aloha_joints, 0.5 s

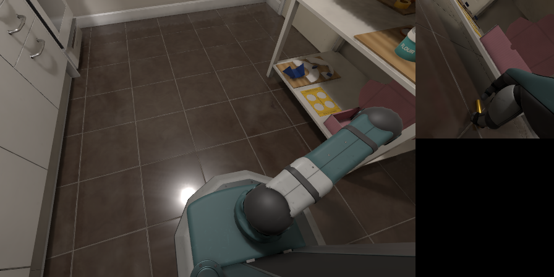R joints 68 70 109 -54 -13, 269 -508 76, 0 -35 -94, 51 -81 30, 18, tips 15 23 125, 15 69 126, 6 44 74. Torso joints 27. Base. Head -12 58. Camera 7 159 964, 51 -10 -85, -20 -98 0
[1.193, 1.218, 1.900, -0.947, -0.222, 0.19, 0.015, 0.023, 0.125, 0.015, 0.069, 0.126, 0.006, 0.044, 0.074, 0.027, 0.000, 0.000, 0.000, -0.202, 1.019]

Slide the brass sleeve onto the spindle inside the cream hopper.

[1.241, 1.271, 1.874, -1.010, 0.177, 0.14, 0.015, 0.027, 0.124, 0.015, 0.067, 0.125, 0.006, 0.043, 0.074, 0.027, 0.000, 0.000, 0.000, -0.200, 1.020]
